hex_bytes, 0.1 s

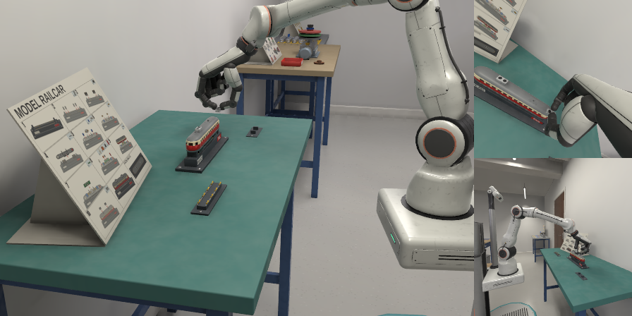R -54 382 1490, 0 100 1, -97 0 25, 0, tips 24 51 155, 26 80 157, 9 64 90, -14 60 80, -31 60 73. Base. Camera 485, 0 34 94, 100 0 0

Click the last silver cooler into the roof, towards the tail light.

8BB833805800800800FF8800800800800800800800800800800800800800800800800800800
